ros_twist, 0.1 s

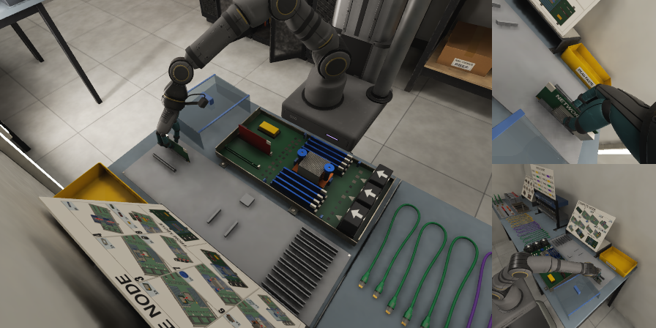R 561 -230 40, 0 0 -100, 100 0 0, 6, tips 13 31 104, 18 49 105, 4 49 106. Base. Camera 822 309 684, -42 -40 -81, -63 77 -5

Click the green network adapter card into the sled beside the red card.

twist: {linear: {x: -0.001, y: 0.000, z: 0.113}, angular: {x: 0.00, y: 0.00, z: 0.00}}
gripper: {position: 0.000}
thumb: {thumb_x: 0.000, thumb_y: 0.000, thumb_z: 0.000}
index: {index_x: 0.000, index_y: 0.000, index_z: 0.000}
middle: {middle_x: 0.000, middle_y: 0.000, middle_z: 0.000}
cmd_vel: {linear: {x: 0.000, y: 0.000}, angular: {z: 0.00}}
